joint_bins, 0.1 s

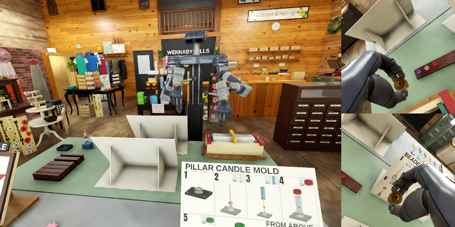R joints 4 61 -28 70 13 -89 23, 661 -100 1185, 2 0 -100, 100 0 2, 20, tips 15 28 124, 24 63 126, 6 63 125, -10 43 56, -22 42 51. L joints 27 66 -69 71 38 -69 40, 660 143 1096, 1 -2 -100, -100 -1 -1, 20, tips 16 -28 124, 24 -63 125, 6 -64 125, -10 -43 56, -22 -42 51. Torso joints 750. Base. Camera 1570 -13 1446, -94 -15 -30, -14 99 -3

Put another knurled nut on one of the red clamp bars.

128 128 128 128 128 128 128 15 128 128 128 128 128 128 128 128 128 128 128 128 128 128 128 128 128 128 128 128 128 128 14 128 128 128 128 128 128 128 128 128 128 128 128 128 128 128 128 126 144 128
